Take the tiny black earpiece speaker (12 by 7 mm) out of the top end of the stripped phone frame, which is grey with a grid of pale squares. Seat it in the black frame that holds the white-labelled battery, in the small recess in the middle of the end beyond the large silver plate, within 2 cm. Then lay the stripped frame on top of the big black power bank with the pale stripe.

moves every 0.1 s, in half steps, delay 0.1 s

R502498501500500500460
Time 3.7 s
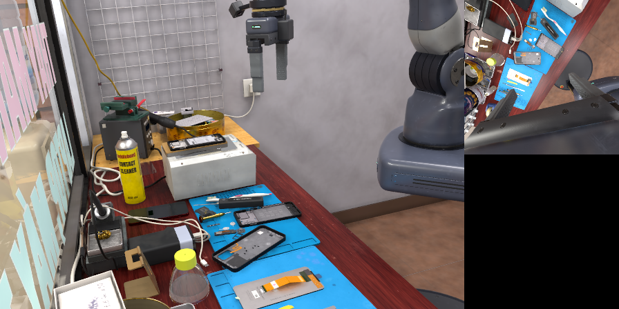C521 R519543455500600501548499588110e595458478

R497512505500494500460
R491532511500484500460
R483556518500476500460
R477572524499474502460
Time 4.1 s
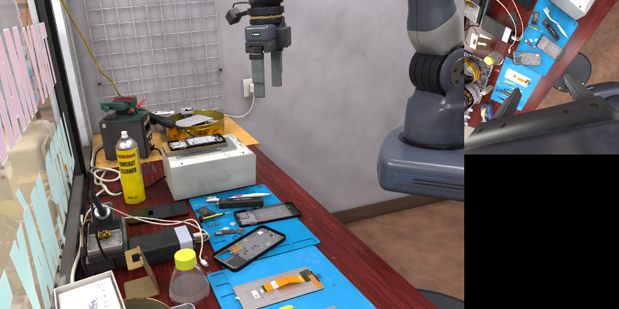C521 R517548456501600501541499591086e593459478

R472586528499474502460
R471590530500474500460
R470592529500476500460
R470594529499476502464
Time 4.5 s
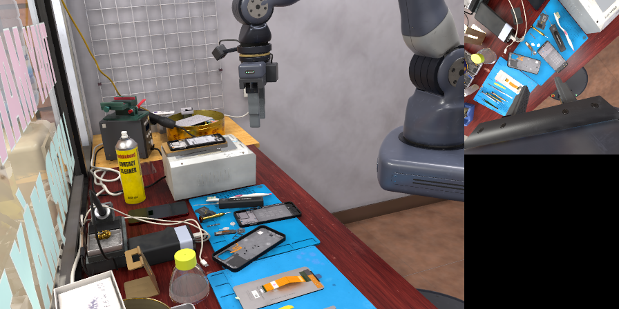C521 R511566462501600500523499597050e583463477

R471592530501474503500
R471594530501474503500
R472594528499476502500
R473594526500476500500
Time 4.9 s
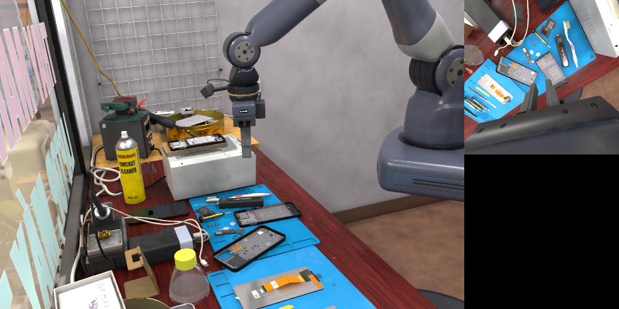C521 R504587468500600500504500600018e569471477

R477594524502474501500
R479598520501474503500
R487592515499478502500
R492586509499482502500
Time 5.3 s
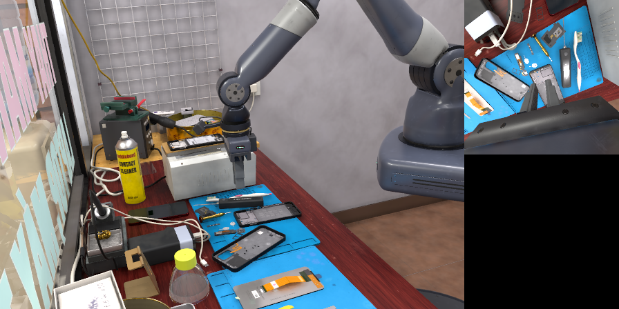C521 R499608472500600500485500599018e554483478

R497568505499488502500
R501548503
R502528501
R502510501
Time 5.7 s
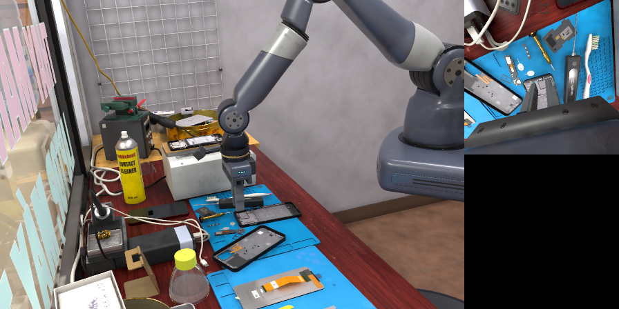C521 R498622473500600500478500598018e546493478

hold
hold
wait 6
R502496501
hold
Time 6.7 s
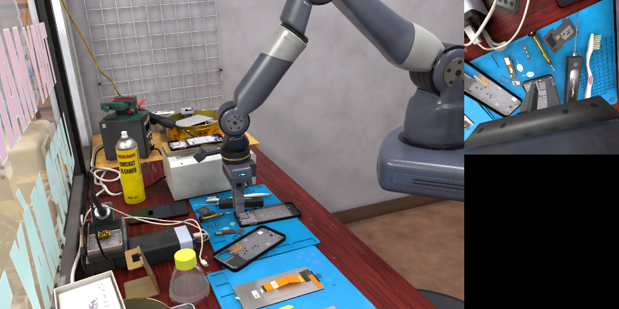C521 R498623473500600500478500598018e545494478

hold
R504500500500498500500
R507510500
R510518499
R508520498
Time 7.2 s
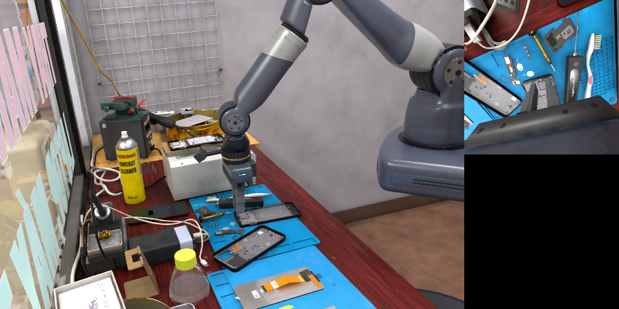C521 R499623473500600500477500597018e545494478

R504516500
R502512501
R502508501
R502504501
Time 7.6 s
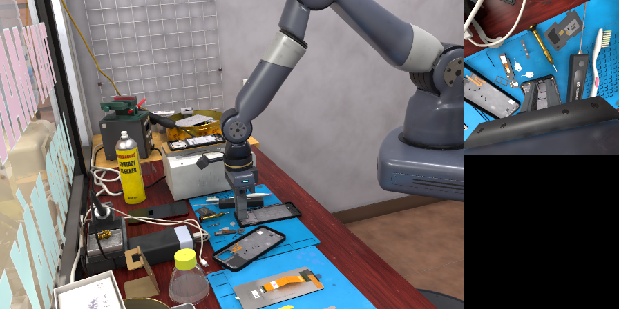C521 R499627473500600500477500597018e543497478

hold
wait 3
R502500501
R502500501500500500497
hold
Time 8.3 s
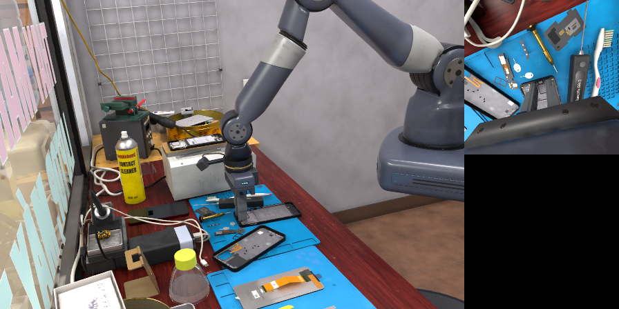C521 R499628473500600500477500597018e543497478

R502500501500500500497
hold
R502500501500500500497
hold
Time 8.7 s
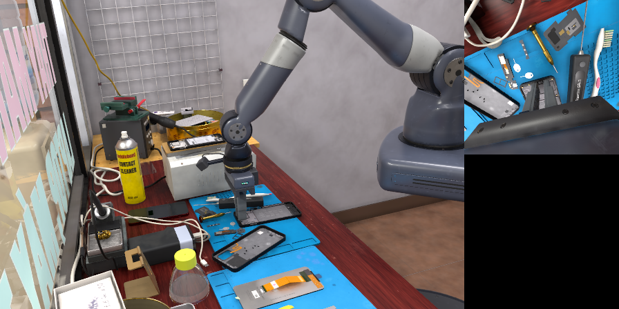C521 R499628473500600500477500597012e543497478

hold
hold
R503484499
R503466499
R502448501
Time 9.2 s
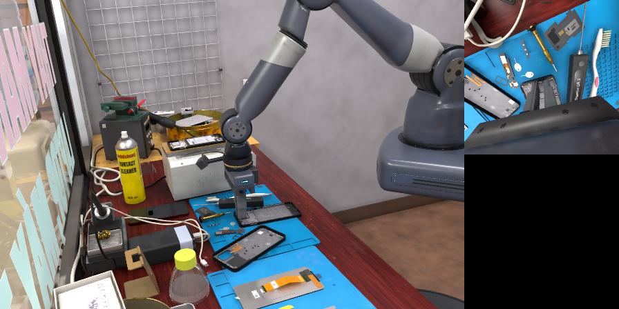C521 R499626473500600500477500597011e544496478

R502442501
R502462501
R502486501
R502498501
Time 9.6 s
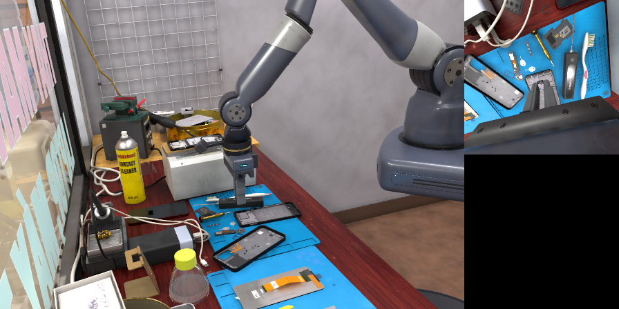C521 R499617473500600500477500597011e549490478

hold
R501494503
R492478514
R481456526500498500500
R472436537
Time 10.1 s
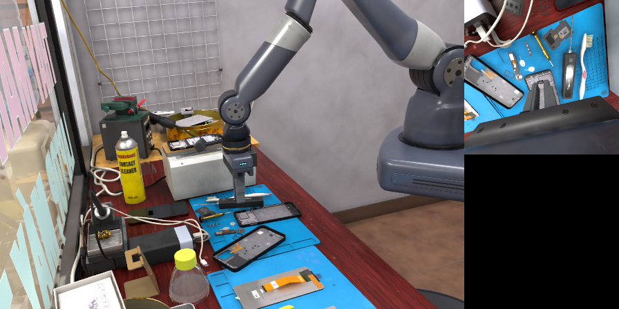C521 R499615474500600500477500597011e549489479

R466424543500498500500
R464420546
R461418549500498500500
R459424552
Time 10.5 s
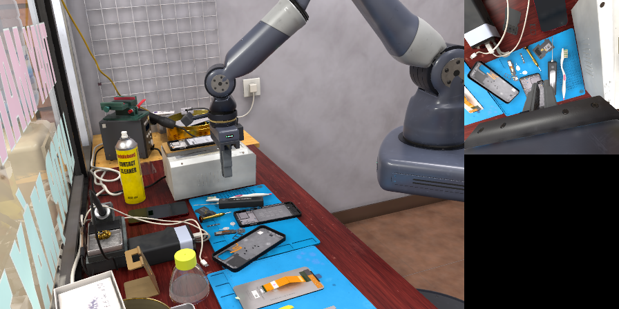C521 R491600483500600500476500597011e553484484

R453430558500498500500
R448444567
R443458571502498501500
R438474575
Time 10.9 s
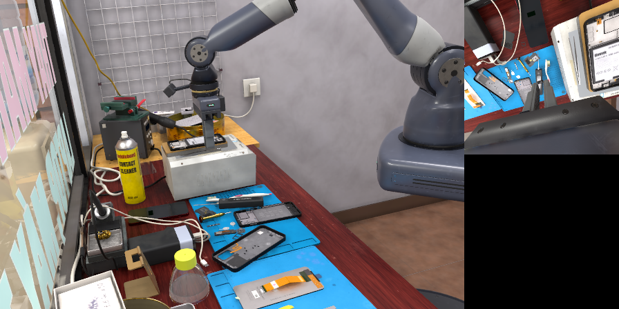C521 R481586495500600500475501597011e553484490

R437486577499498502500
R437496577499498502500
R437502577
R443508571502498501500
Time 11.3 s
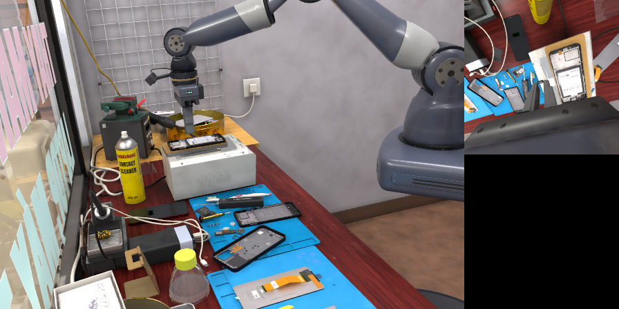C521 R467582511500600499473501596011e546495498

R451514562
R467518541
R481520526
R492512514
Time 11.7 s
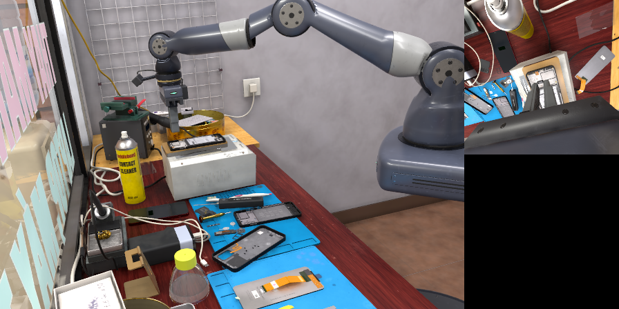C521 R456585524500600500472500596011e537513505

R500504504
hold
hold
hold
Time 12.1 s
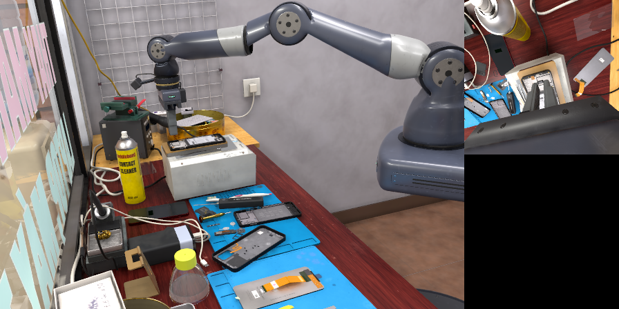C521 R455587525500600500472500596011e536516506

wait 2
R501510498
R499520497500498500500
R499524495
R500522496
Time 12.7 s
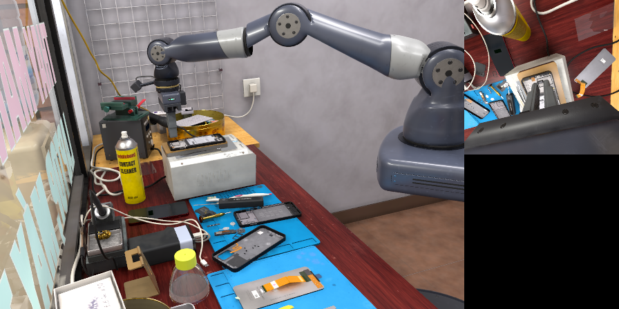C521 R454589525500600500472500596011e536517506

R501518498
R502514501
R502512501
R503508499
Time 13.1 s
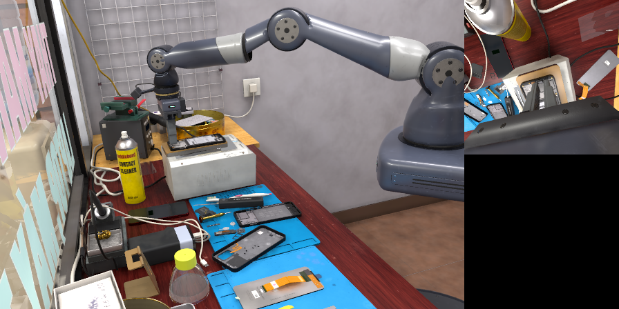C521 R454594524500600500471500596011e535519506

hold
R502500501
hold
hold
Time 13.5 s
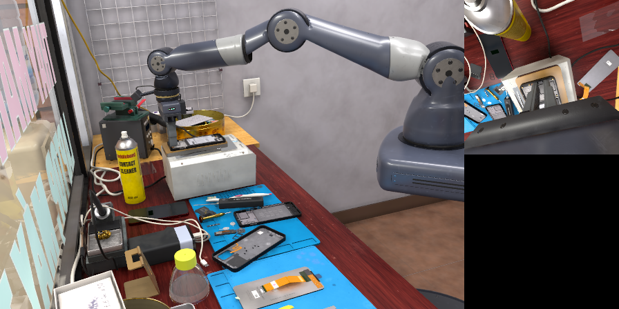C521 R454595524500600500471500596011e535520506

hold
R503500499500500500505
R503498499
hold
hold
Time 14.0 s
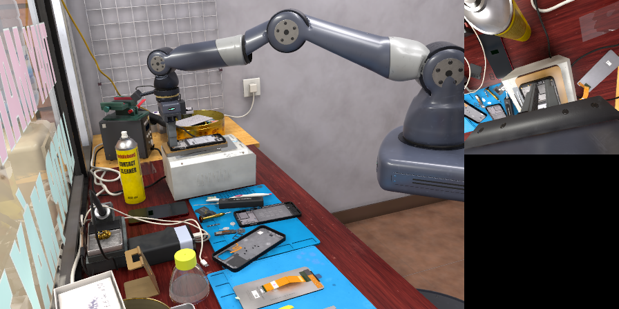C521 R454595524500600500471500596016e535520506

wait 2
R503494502
R503488502
R502476501
R503464499
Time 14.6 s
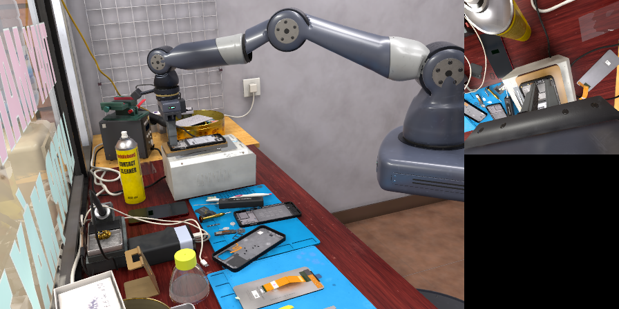C521 R454594525500600500471500596016e535520506

R503460499
R502460501
R503472502
R503486502
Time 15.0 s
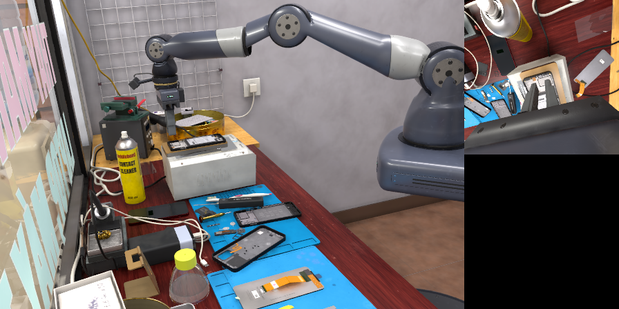C521 R454585524500600500471500596016e536517505

hold
hold
R521492487500500500540
R542484471500502500540
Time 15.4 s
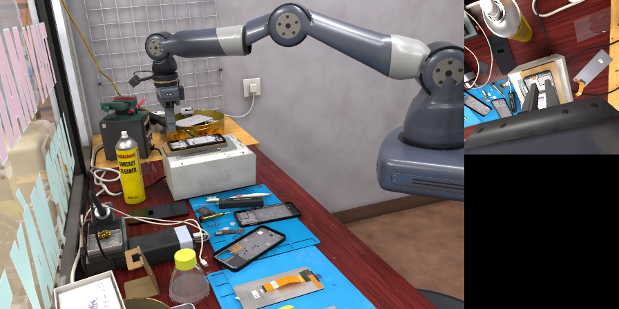C521 R455585524500600500472500596019e537513505

R563480458499502502540
R578488448500502500540
R587492441500502500540
R593494438500502500540
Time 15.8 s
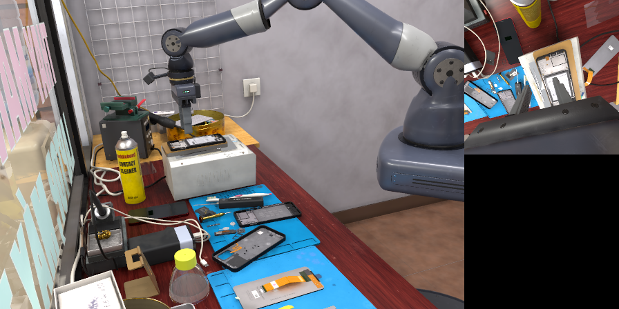C521 R468583514499600500473500596050e545497501

R593496438498502499532
R592500440
R593504438499502497500
R593508438
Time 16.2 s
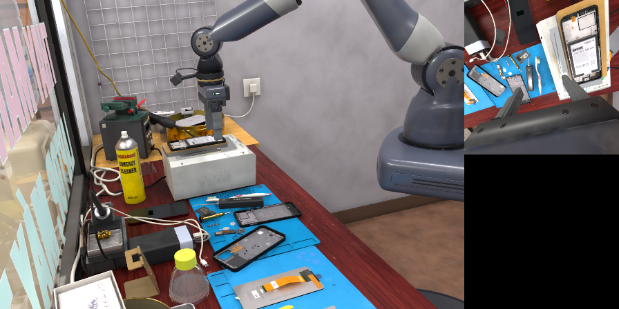C521 R488582501499600500474500597086e558480494

R589522441500502500500
R586538443
R575554449498502499500
R571566453
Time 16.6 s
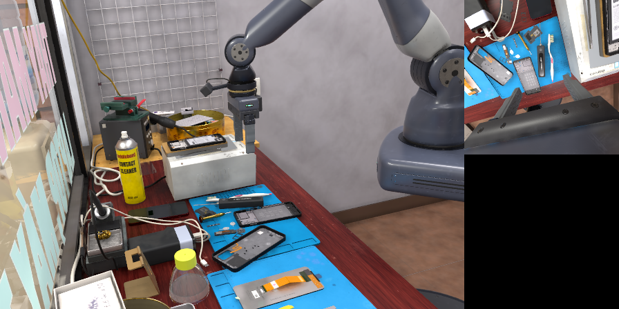C521 R506589488499600500475500597087e567472487

R563576458500502500500
R556582463500502500500
R545584470
R533580479
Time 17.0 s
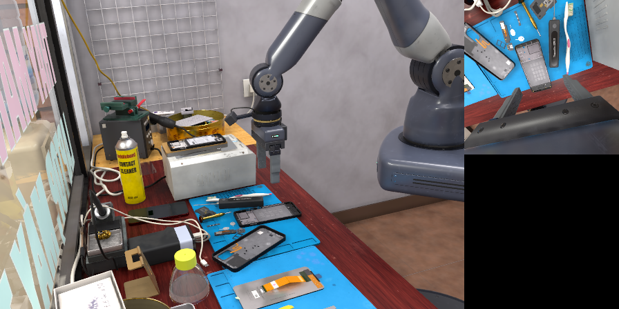C521 R519606479500600500477500597087e564474483

R518560489
R511544497
R504522500
hold
